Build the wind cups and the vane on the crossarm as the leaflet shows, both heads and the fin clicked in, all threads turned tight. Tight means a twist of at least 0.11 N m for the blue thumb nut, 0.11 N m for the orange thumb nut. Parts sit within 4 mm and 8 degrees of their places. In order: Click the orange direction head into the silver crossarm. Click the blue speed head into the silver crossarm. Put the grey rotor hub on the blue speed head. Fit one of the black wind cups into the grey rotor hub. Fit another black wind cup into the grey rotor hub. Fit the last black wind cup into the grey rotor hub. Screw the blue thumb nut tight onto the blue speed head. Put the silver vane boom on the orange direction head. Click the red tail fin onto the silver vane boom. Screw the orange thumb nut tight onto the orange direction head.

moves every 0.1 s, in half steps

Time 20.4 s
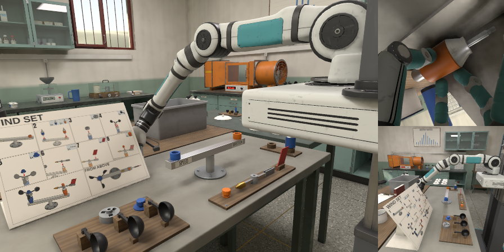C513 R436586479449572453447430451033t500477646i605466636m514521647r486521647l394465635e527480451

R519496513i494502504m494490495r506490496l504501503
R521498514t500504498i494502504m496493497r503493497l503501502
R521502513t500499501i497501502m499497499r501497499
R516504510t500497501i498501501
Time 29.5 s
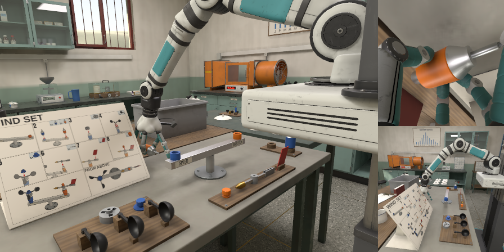C513 R461578498485598515427500432038t500473645i601467639m514524646r487523645l399467639e528447440

R542408523l503501502
R558410533i499500501l504501502
R568414538i497501501m484466476r514468478
R568422538
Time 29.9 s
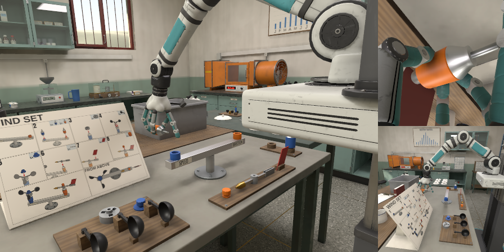C513 R471561504485598515427499432038t500473645i597468642m514523646r487523645l404469642e539433440

R560434534i499500501l503501502
R545452524i497501502l504501502
R527470515
R512486507i501500499m485466476r513468479l501501500
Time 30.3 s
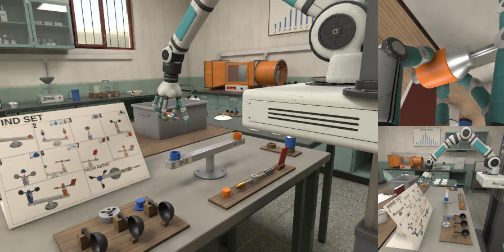C513 R482548511485598515427499432038t500473645i593470644m514523646r487523645l409470644e546427439

Ri501500499l501501500
Rt500539471i501500499l502501501
hold
R504496499i497501501m486465476r512468479 B499500500
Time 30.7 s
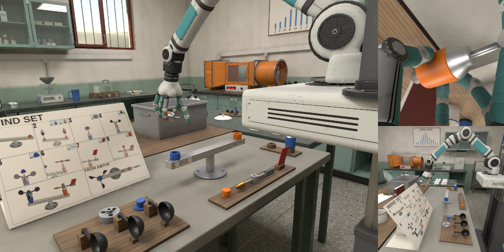C513 R482548511485598515427500432038t500473646i593470643m514523646r487523645l410471645e546426439

B491499500
Ri497501501 B478499500
B463498500
B452497499
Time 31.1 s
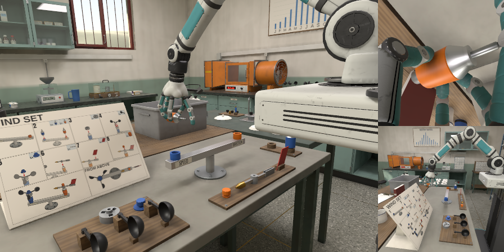C513 R490548502486598515427500432038t500473646i590471645m514523646r487523645l411471645e553426432

Rm487465476r511468479 B445497499
B445497500
B450497500
Rr510467479 B461497500
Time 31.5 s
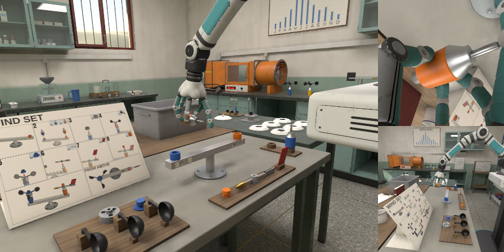C513 R505547486485598515427500432038t500473646i589471645m514523646r487523645l411471645e568426415

B474498500
B489500500
Rm488465476r509468480
hold
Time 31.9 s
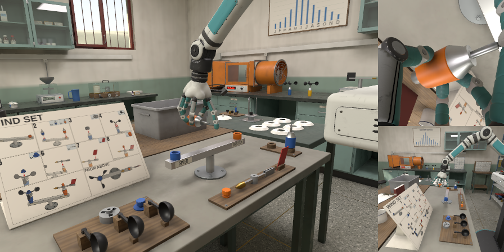C513 R509548481485598515427500432038t500473646i589471645m514523646r486522645l411471645e572427409

hold
hold
hold
Rm489465477r508467481
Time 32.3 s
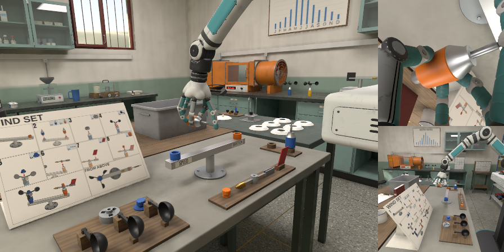C513 R509548481485598515427500432038t500473646i589471645m514523646r486522645l411471645e572426409

hold
hold
R520488496490514501500
R538478493478528504500
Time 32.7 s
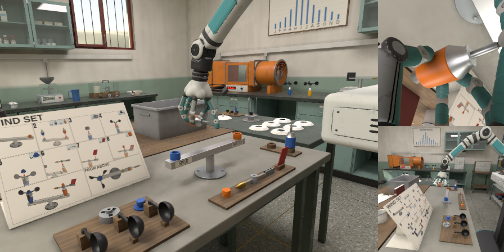C513 R511546481486598511422496438038t500473646i589471645m514523646r486522645l411471645e573426410

R548476494471536507500
R551480497467540508500m490464477r507467481
R555482502461546510500
R559482503457552511500
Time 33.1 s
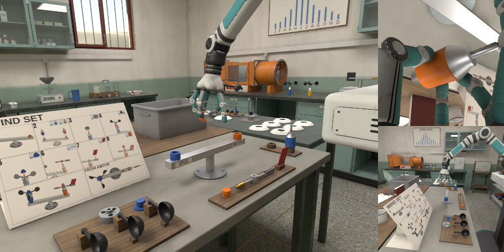C513 R522542480479597490407477470038t500473646i589471645m514523646r486522645l411471645e580425413

R564486506453554512500
R566490509452556515500
R566496511453560518500m491464477r506467481
R566502509454562520500
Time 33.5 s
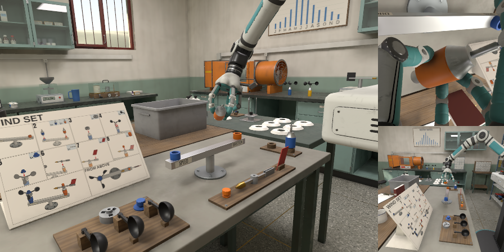C513 R535541481459586470409465524038t500473646i589471645m514523646r486522645l411471645e590427421

R566508509453562523500
R563512508453564525500
R558518505456564526500
R549518504458560527500m492464477r505467481
